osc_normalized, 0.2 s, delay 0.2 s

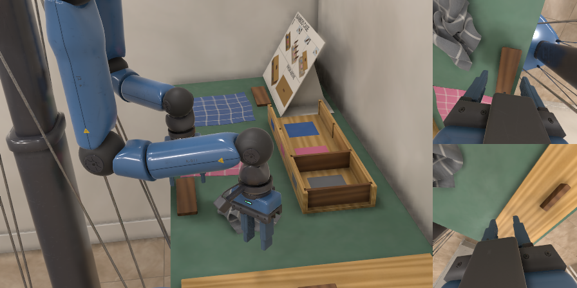R 380 -300 108, 0 0 -100, 71 -71 0, 36. L 234 14 80, 1 0 -100, -100 -1 -1, 72. Base. Camera 280 -1188 825, 3 88 -47, 100 -7 -7

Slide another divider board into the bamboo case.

[0.000, 0.000, 0.000, 0.000, 0.000, 0.000, 0.24, -0.003, 0.002, -0.001, 0.000, 0.000, 0.000, -0.53, 0.000, 0.000, 0.000]
